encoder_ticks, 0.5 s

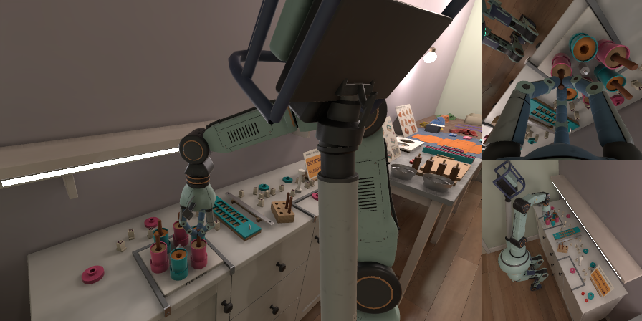R joints -38 -1 106 -8 65 26, 334 230 130, 1 1 -100, 97 24 1, 6, tips 0 -11 146, 9 5 146, -10 6 146. Torso joints 88. Base. Camera -148 510 573, 70 -61 -38, -64 -76 5
1621,2032,3254,1952,2785,2349,6,0,-11,146,9,5,146,-10,6,146,88,0,0,2048

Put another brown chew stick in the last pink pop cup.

1622,2036,3260,1952,2775,2349,0,0,-4,142,-1,-1,140,0,0,140,88,0,0,2048
